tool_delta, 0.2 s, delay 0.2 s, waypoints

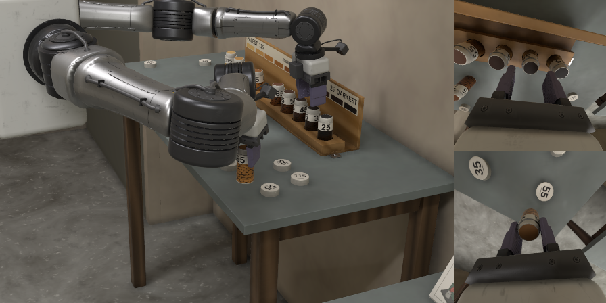R 40 599 1320, 12 97 23, 89 0 -45, 34. L 209 587 1641, 10 99 4, 40 0 -92, 51. Base. Camera 1518, 0 41 91, 100 -1 0

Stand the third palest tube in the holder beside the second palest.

R500500500500500501493 L500500499500499500500 B500500524
